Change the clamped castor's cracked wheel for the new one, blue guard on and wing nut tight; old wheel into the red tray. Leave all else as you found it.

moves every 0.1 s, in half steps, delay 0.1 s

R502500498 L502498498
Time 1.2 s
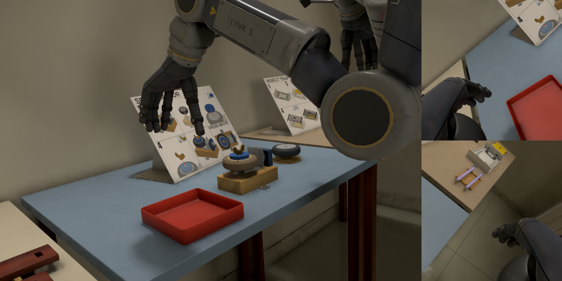C511 R589506467498600500570501572096t515488623i521606624m504606625r487607622l472604602e568486376 L481524411500600501568501426096t515512623i521394624m504394625r487393622l472396602e541514341

B502496501
B508485504
B516471508
B522460510
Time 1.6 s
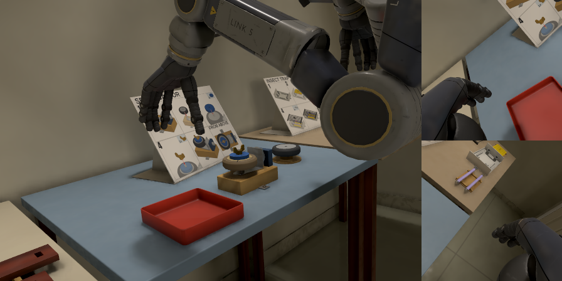C511 R588506470499600501569500572096t515488623i521606624m504606625r487607622l472604602e569486378 L481524412500600502568501427096t515512623i521394624m504394625r487393622l472396602e541514343

B525454511
B525454511
R502498498 B522460510
L501498488 B516471508
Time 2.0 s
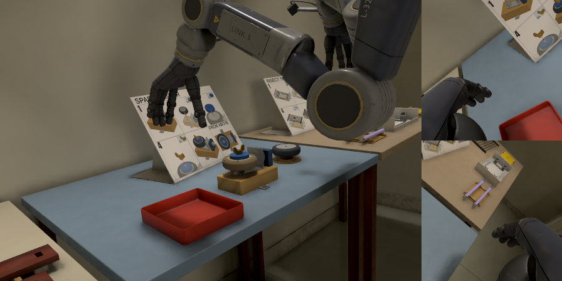C511 R587507495499600500567501575096t515488623i521606624m504606625r487607622l472604602e570486399 L481525434500600500570500429096t515512623i521394624m504394625r487393622l472396602e543514363

B508485504
hold
hold
hold
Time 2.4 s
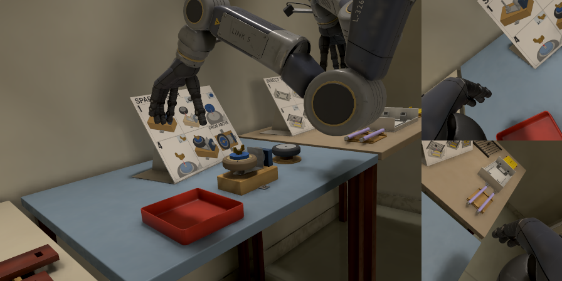C511 R586506500498600500566501575096t515488623i521606624m504606625r487607622l472604602e571486407 L481524438500600501571501430096t515512623i521394624m504394625r487393622l472396602e545514371

hold
hold
hold
hold
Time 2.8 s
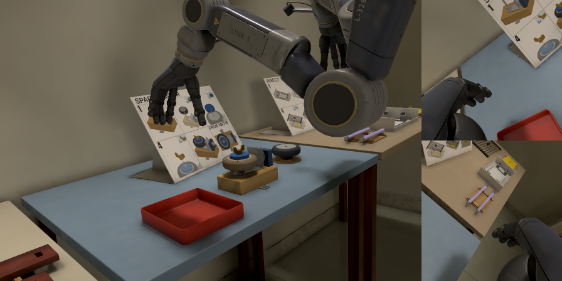C511 R586507499499600500566501575096t515488623i521606624m504606625r487607622l472604602e570486407 L481525438500600501571501430096t515512623i521394624m504394625r487393622l472396602e544514370

hold
hold
hold
Lm500502500
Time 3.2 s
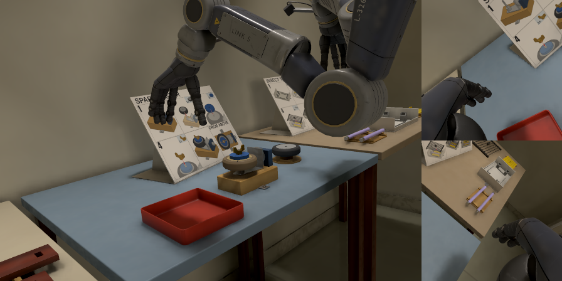C511 R586506499498600500566501575096t515488623i521606624m504606625r487607622l472604602e570486407 L481524437500600501571501430096t515512623i521394624m504394625r487393622l472396602e545514371

Li498500500m500519499r500511501l500502501
Li496500500m500544485r500542494l502524507
Li495500500m502555462r502563467l506554496
Lm502541456r503551448l507561468
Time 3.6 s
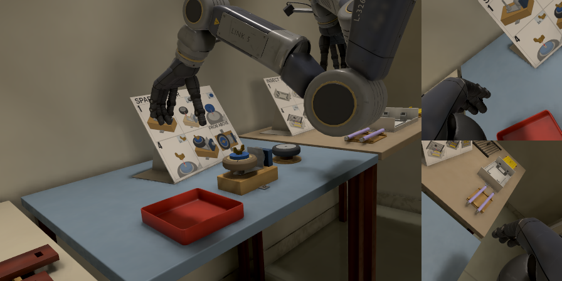C511 R586506499499600500566501575096t515488623i521606624m504606625r487607622l472604602e570486407 L481525438500600501571501430086t515512623i518395624m504427618r487422620l473411608e545514371

Li498500500m502518469l505539455
Ll501511465
Lm500501494l500499483
Lm500500495r500500495
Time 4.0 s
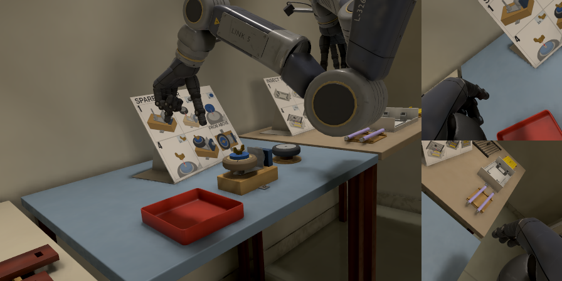C511 R586506499499600500566501575096t515488623i521606624m504606625r487607622l472604602e570486407 L481524438500600501571501430072t515512623i516395624m506456579r490460571l478461564e545514371

Rt500499499i500502499 Ll501500497
Rt500492497i500509496m500505498r500502499
Rt498485492i500516491m500513492r500510495l499505497
Rt499480487i500522485m500518487r500514491l499511492
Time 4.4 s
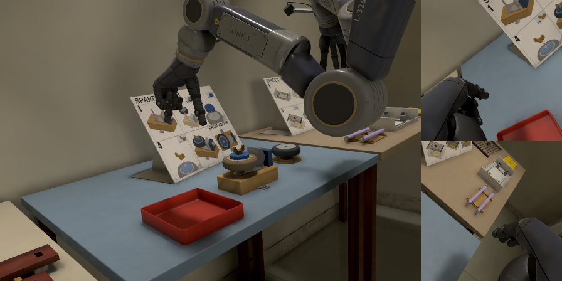C511 R586506499499600500566501575096t515484621i521609623m504609624r487608621l472604602e570486407 L481524438500600501571501430072t515512623i516395624m506456574r490460567l479461560e545514371

Rt500483487i500515488m500518486r500520485l498518484
Rt499490491i500510490l499513487
Rt501496495i500505494m500507495r500510492
Rl499505494
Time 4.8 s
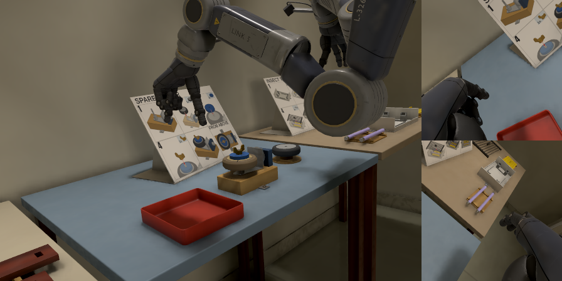C511 R586506499499600500566501575096t514464608i521628609m504629609r487628606l470621588e570486407 L481524438500600501571501430072t515512623i516395624m506456574r490460567l479461560e545514371

Rt501501500i500499501m500499501r500499501l500502498 Lt500499500i500501500
R495510510502494504500t500508507i500489509m500490508r500490508l502494507 L515502513t500491501i500509501
R483526525505482512500t500512510i500488510m500487510r500487510l502491510 L536510534500502500500t500488501i500512501
R474538537507476518500t500511508i500487509m500488509r500488509l502490510 L553516551500506500500t500485501i500516501
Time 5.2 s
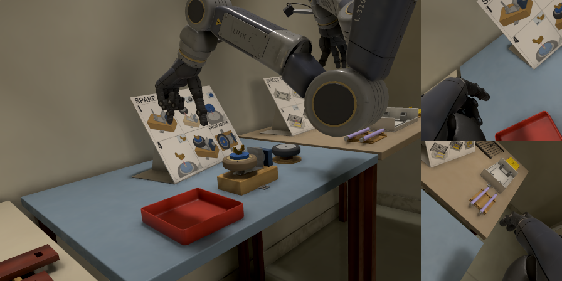C511 R584508501496600501563502578096t515468611i521623613m504625613r487625610l471621589e570486407 L483525440500600501571501430064t515507624i516401625m506456574r490460567l479461560e545514371

R472542540509474521500t500508505i500494504m500492505r500493505l501495504 L563518562t500487500i500514500
R472544540509472521500i500495503m500495503r500495503l500495504 L568520568498504500500t500493500i500506500
R472544540509472521500t500504502i500497502m500496502r500496502l500496503 L568522568498506500500t500493500i500504500
R472544540509472521500t500503502i500497502m500497502 L568520566500506502500t500494500i500505500r500499499l500500499
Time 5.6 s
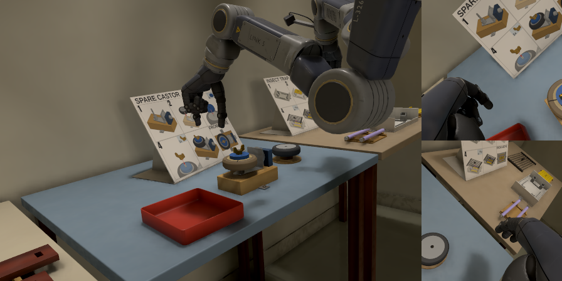C511 R577518510481598504545505589096t515478618i521614619m504614621r487615617l472612596e574492410 L497530454500600500568500427043t515493624i516415625m506456574r490460567l479461560e547514373

R470544540509472521500i500498501m500499501 L568522564500506500500t500488500i500512500m500500497r500500498l500500498
R470544542509472521500t501511503i500490504m500494502 L563526560500506500500t500497500i500504500m500500499r500500499l500500499
R470544542509474521500t500499500i500500501m500500501 L555534553t500502500i500497500m500500501r500500501l500500501
R470544540509474521500t500499500i500502500m500501500 L538540536502502500500r500500501l500500501
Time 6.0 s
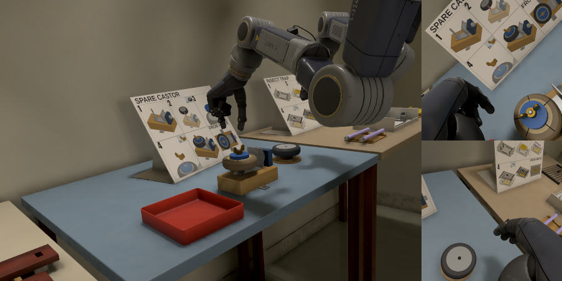C511 R569527519465594504524505597096t515486621i521607623m504610623r487613618l472610598e579500416 L510535467500600499565500424030t515485624i516423625m506456573r490460565l479461559e549513378

R470544540509472521500 L517540515
R472540536507474520500i500501499 L504530500
R476532531507480516500
R487520519505488510500
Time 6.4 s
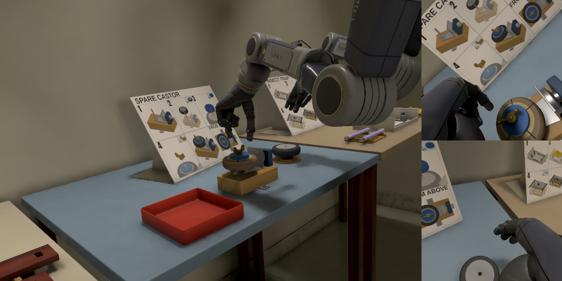C511 R562536528451587501505502600096t515482620i521611621m504612622r487613618l472610598e587508424 L514543471500600500565500424037t515489624i516418625m506456575r490460566l479461559e550513378

R496508506502494504500
hold
hold
R500498496
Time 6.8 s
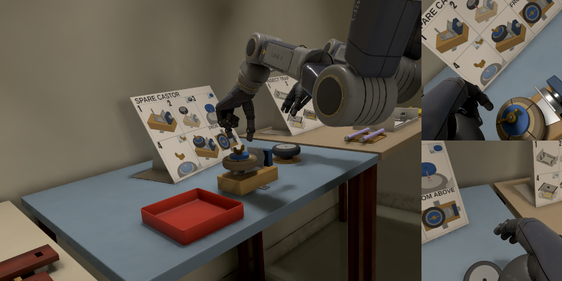C511 R561538530449586500500500600096t515482620i521611621m504612622r487613618l472610598e591511428 L514543471500600500565500424037t515489624i516418625m506456575r490460566l479461559e550513378

hold
L502498498
L502498496
hold
hold
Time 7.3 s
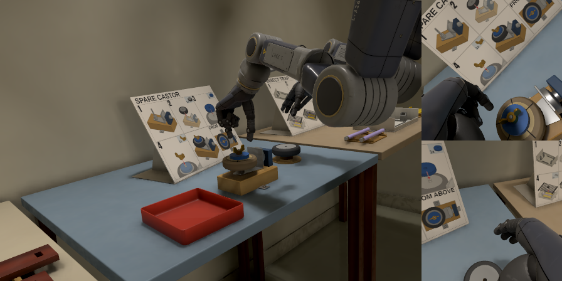C511 R561538530449586500500500600096t515482620i521611621m504612622r487613618l472610598e591511427 L514543471500600500565500424037t515489624i516418625m506456575r490460566l479461559e550513378

L500502498
L502520498500496500500
L502538498500494500500
L502542498500496500500
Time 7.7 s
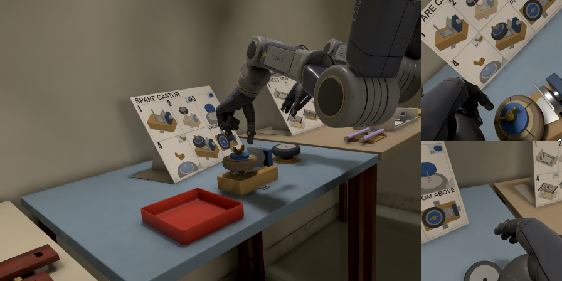C511 R561538530449586500500500600096t515482620i521611621m504612622r487613618l472610598e591511427 L514546471500600500566500425037t515489624i516418625m506456575r490460566l479461559e550514377

L502536496
L506522492
L511506487
L517498479
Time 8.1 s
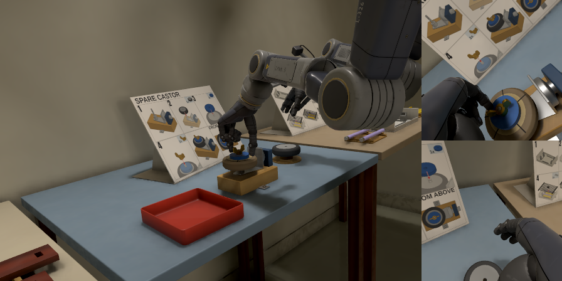C511 R561538530449586500500500600096t515482620i521611621m504612622r487613618l472610598e591511427 L515552470500600500567500426037t515489624i516418625m506456575r490460566l479461559e552514376

L521498475
L523500475
L526500473i500509500
L528500474i500515501
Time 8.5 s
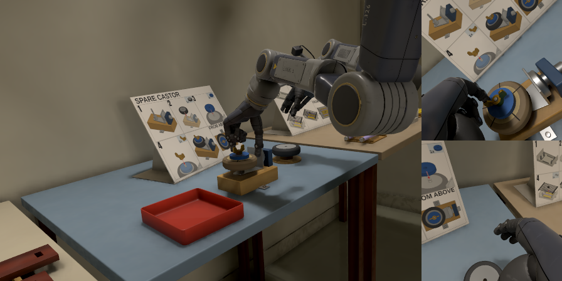C511 R561539530449586500500500600096t515482620i521611621m504612622r487613618l472610598e591511427 L518552466500600500567500426045t515489624i515403624m506456575r490460566l479461559e554516371

L527500476i500523502
L525498479i500530502
Li501537502
Li502541501
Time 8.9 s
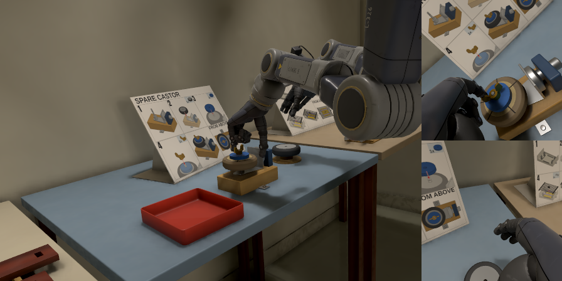C511 R560539530449586500500500600096t515482620i521611621m504612622r487613618l472610598e591511427 L520552464500600500567500426048t515489624i514397622m506456575r490460566l479461559e556517369

Li503530498
Li500498501
Li499486502
Li499483502
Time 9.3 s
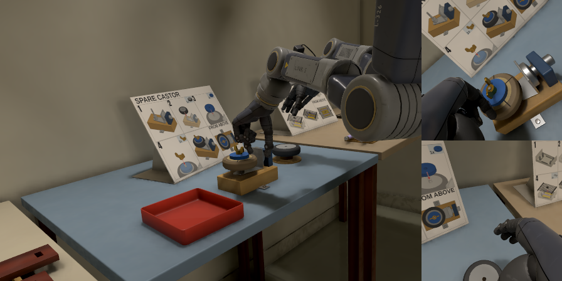C511 R561538529449586500500500600096t515482620i521611621m504612622r487613618l472610598e591511427 L523552462500600500567500426030t515489624i516431624m506456575r490460566l479461559e557517368

hold
hold
hold
Li500499500
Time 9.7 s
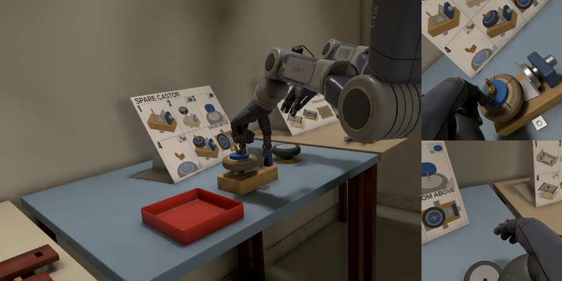C511 R561538530449586500500500600096t515482620i521611621m504612622r487613618l472610598e591511427 L522552463500600500567500426037t515489624i515418626m506456575r490460566l479461559e556517368

L500500498
hold
hold
hold
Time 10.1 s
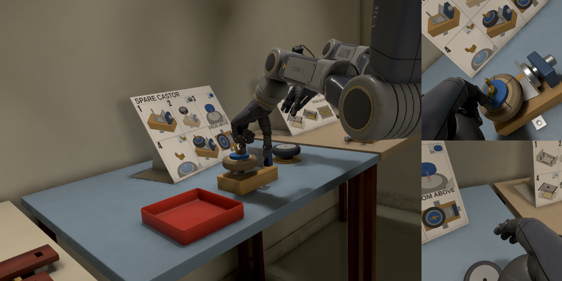C511 R561538530449586500500500600096t515482620i521611621m504612622r487613618l472610598e591511427 L522552463500600500567500426038t515489624i515417626m506456575r490460566l479461559e556517368

L490498505
L481500513
L501500514500502500500
L527500514500506500500
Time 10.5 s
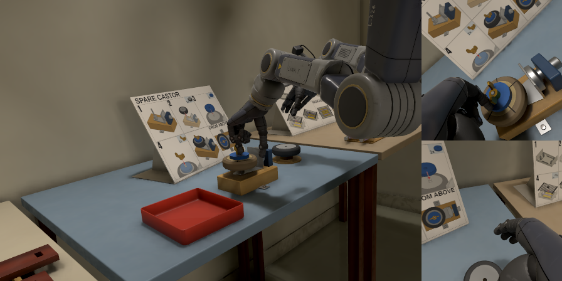C511 R561538530449586500500500600096t515482620i521611621m504612622r487613618l472610598e591511427 L520552465500600500567500426038t515489624i515417626m506456575r490460566l479461559e555517370

L531500524500508500500
L520500535500510500500
L502498540500510500500
L482500535500508500500
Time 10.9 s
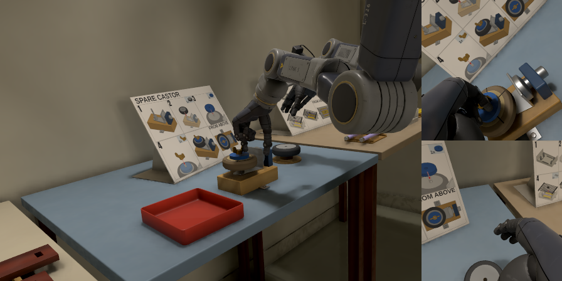C511 R561538529449586500500500600096t515482620i521611621m504612622r487613618l472610598e591511427 L524552470500600500563500422037t515489624i514419625m506456575r490460566l479461559e554516373

L465500520500508500500i501498500
L456500501500508500500
L459498480502508500500i500497500
L468498462502508500500
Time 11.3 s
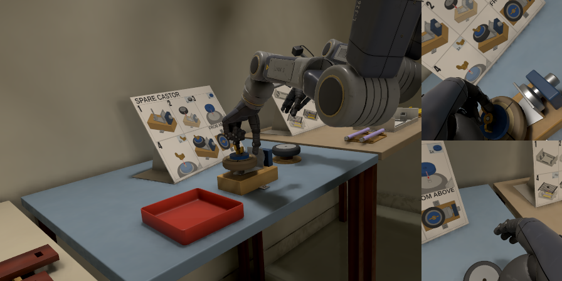C511 R561538530449586500500500600096t515482620i521611621m504612622r487613618l472610598e591511427 L517553474500600499558500418037t515489624i516419626m506456575r490460566l479461559e551514377

L487498453500508500500i499497499
L507498454500508500500
L526500463500508500500i498502500
L537500478500506500500i499504500
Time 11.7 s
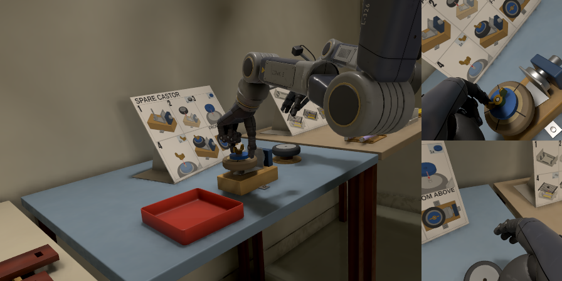C511 R561538530449586500500500600096t515482620i521611621m504612622r487613618l472610598e591511427 L515552466500600500552500415040t515489624i515412625m506456575r490460566l479461559e552516371

L542498498500508500500i500506500
L539498518498508500500i501508500
L524498535500508500500i501507501
L508500543500510500500
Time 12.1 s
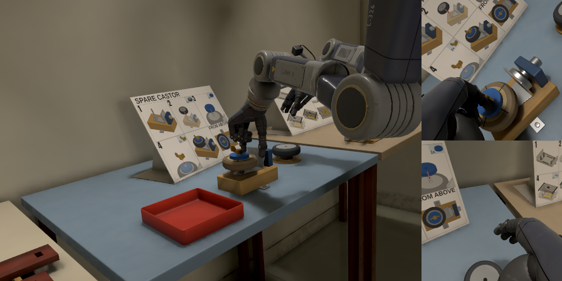C511 R561538530449586500500500600096t515482620i521611621m504612622r487613618l472610598e591511427 L522552467500600500548500412037t515489624i514418625m506456575r490460566l479461559e554517369

L488502537500510500500i502501501
L468500528500510500500i502498500
L455498509500508500500i501496500
L455498487500508500500i500495500
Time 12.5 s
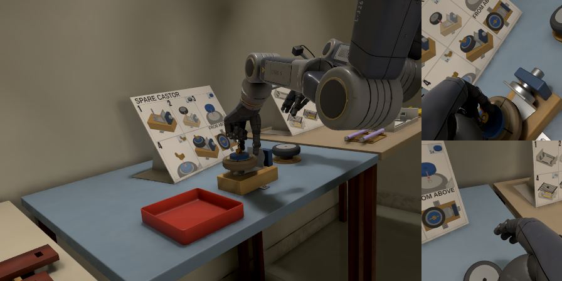C511 R561538530449586500500500600096t515482620i521611621m504612622r487613618l472610598e591511427 L518552474500600500541500409035t515489624i516422626m506456575r490460566l479461559e550514375

L466496468500508500500i499495500
L480496457500506500500i499496500
L501498454500506500500i498499500
L518500459500508500500
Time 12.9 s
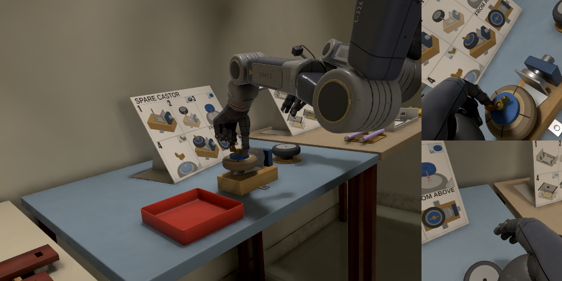C511 R561538530449586500500500600096t515482620i521611621m504612622r487613618l472610598e591511427 L512552468500600500536500407039t515489624i516413626m506456575r490460566l479461559e549515373

L536500474500508500500i499504500
L543500492500508500500i500506500
L539498514500508500500i501507500
L530498530500508500500i502506500
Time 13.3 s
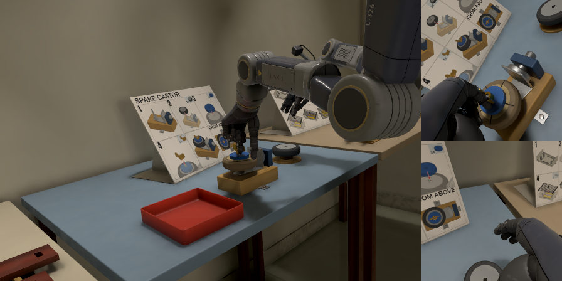C511 R561538530449586500500500600096t515482620i521611621m504612622r487613618l472610598e591511427 L518552464500600500531500405039t515489624i513415625m506456575r490460566l479461559e553517368

L512500541500508500500
L494500542500510500500
L474500533500510500500i501498500
L459498516500508500500i501496500
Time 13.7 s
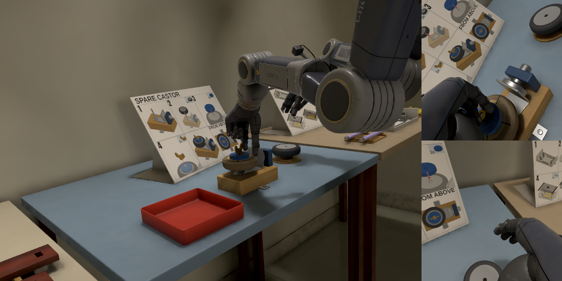C511 R561538530449586500500500600096t515482620i521611621m504612622r487613618l472610598e591511427 L519552472500600500525500403035t515489624i515422625m506456575r490460566l479461559e550515373

L454498493500508500500i500495500
L459498476500508500500i499495500
L474496460500506500500i498496500
L493498453500506500500
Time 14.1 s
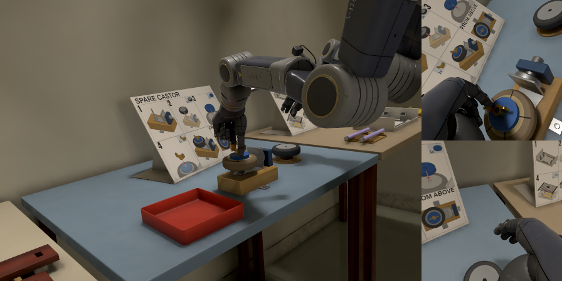C511 R561538530449586500500500600096t515482620i521611621m504612622r487613618l472610598e591511427 L511552470500600500518500402038t515489624i516415625m506456575r490460566l479461559e545513375

L515498457500508500500
L532500468500508500500i499504500
L541500488500508500500i500506500
L542500508500508500500i501507501
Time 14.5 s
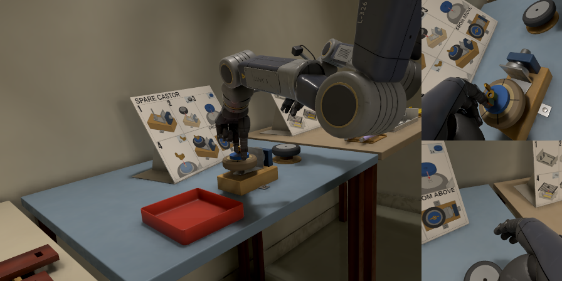C511 R561538530449586500500500600096t515482620i521611621m504612622r487613618l472610598e591511427 L514552463500600500513500401040t515489624i513413625m506456575r490460566l479461559e549515369

L533498526500508500500i502506501
L520500539500510500500
L500500542498510500500i502501500
L478500537500508500500i502498500
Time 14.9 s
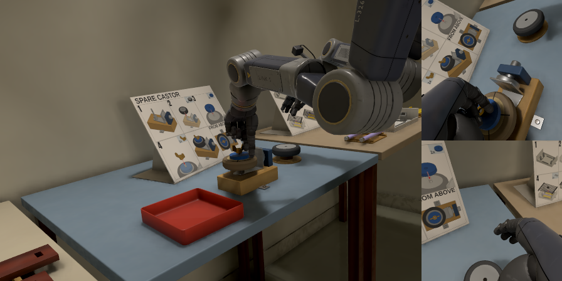C511 R561538530449586500500500600096t515482620i521611621m504612622r487613618l472610598e591511427 L519552469500600500507500400035t515489624i515421626m506456574r490460566l479461559e548515371

L461498522500508500500i501497500
L454498501500508500500i500496500
L459496482502508500500i499495500
L468496464502506500500i498496500
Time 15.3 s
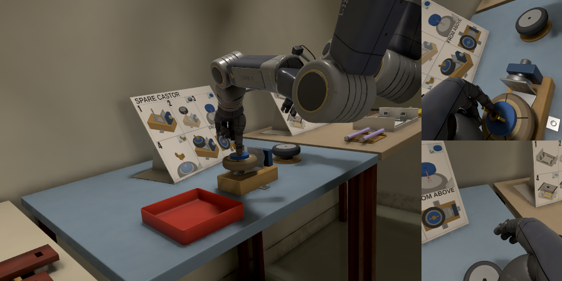C511 R561538530449586500500500600096t515482620i521611621m504612622r487613618l472610598e591511427 L511552472500600500500500400037t515489624i517418626m506456575r490460566l479461559e542511377

L489498455500506500500
L507498454500508500500
L526500465500508500500i499505500
L539500482500508500500
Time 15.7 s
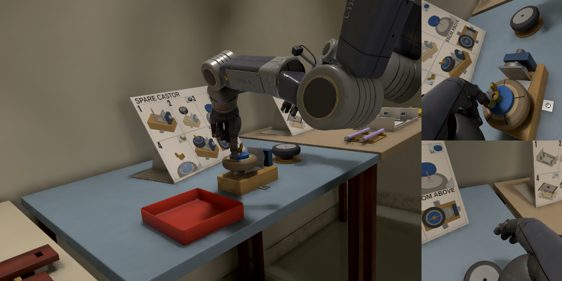C511 R561538530449586500500500600096t515482620i521611621m504612622r487613618l472610598e591511427 L510552464500600500495500400039t515489624i515414626m506456575r490460566l479461559e543513373

L540498504500508500500
L533498522498508500500
L518498535498508500500
L500500540500508500500i501500500
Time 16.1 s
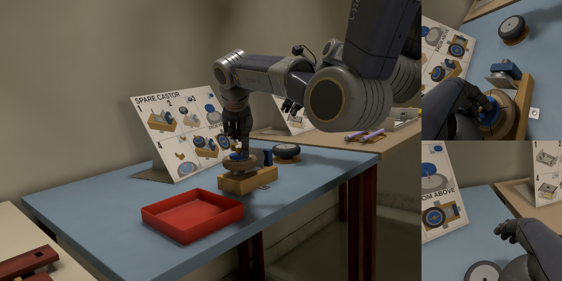C511 R561538530449586500500500600096t515482620i521611621m504612622r487613618l472610598e591511427 L517552466500600500488500401038t515489624i514417626m506456575r490460566l479461559e545514372

L480500533502508500500
L469498522502506500500
L477496509500504500500
hold
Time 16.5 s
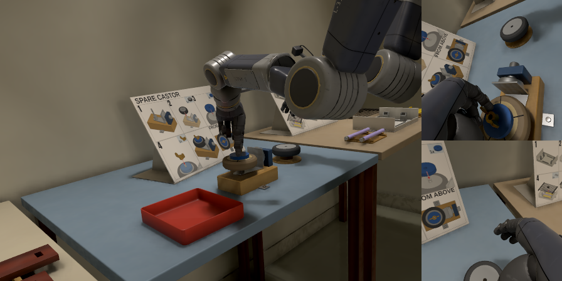C511 R561538530449586500500500600096t515482620i521611621m504612622r487613618l472610598e591511427 L513552473500600500483500401037t515489624i515417626m506456575r490460566l479461559e540510379

hold
hold
L504500508t500496500i500504500
L505502518t500488500i500511500
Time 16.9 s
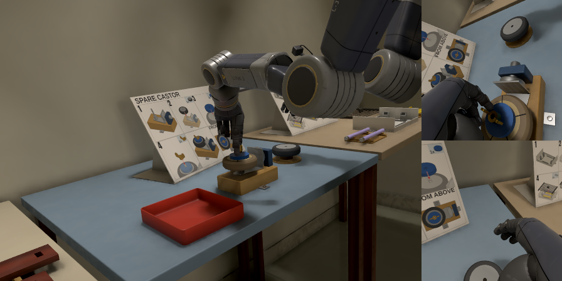C511 R561538530449586500500500600096t515482620i521611621m504612622r487613618l472610598e591511427 L513552473500600500483500402037t515489624i515417626m506456575r490460566l479461559e539509379

L505504518i500511500
L505504514t500499500i500502500
L506502506t500494499i500507499m500500498r500500499l500500499
Lt500501500i500501500m500501500r499500500l501500500
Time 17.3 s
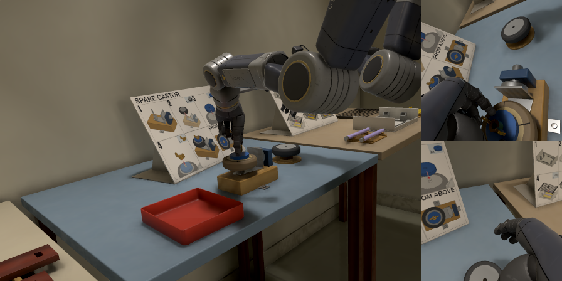C511 R561538530449586500500500600096t515482620i521611621m504612622r487613618l472610598e591511427 L513553477500600499483499402024t515480624i515426626m506456574r490460566l479461559e538508382

Lt500495499i500507499m500500499r500500499l500500499
L500498498t500499500i500502500m500500501r500500501l500500501
Lt500496500i500505500
hold
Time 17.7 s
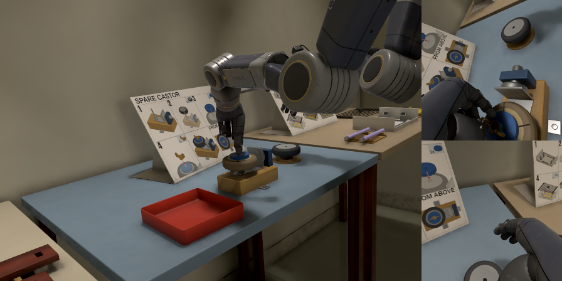C511 R561538530449586500500500600096t515482620i521611621m504612622r487613618l472610598e591511427 L514553477500600500483500402018t515477624i516431625m506457574r490460566l479461559e538508382

Lt500497500i500504500
Lt500497500i500505500
Lt500497500i500505500
Lt500497500i500505500
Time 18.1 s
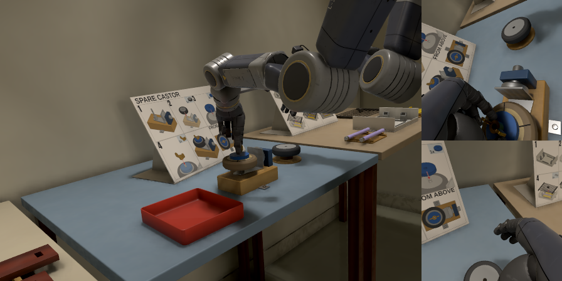C511 R561538530449586500500500600096t515482620i521611621m504612622r487613618l472610598e591511427 L514553477500600500483500402012t515473624i516436626m506457574r490460567l479461560e538508382

Lt500496500i500505500
Li500501500
Lt500496500
Lt500498499i501506498r500500499l500500499
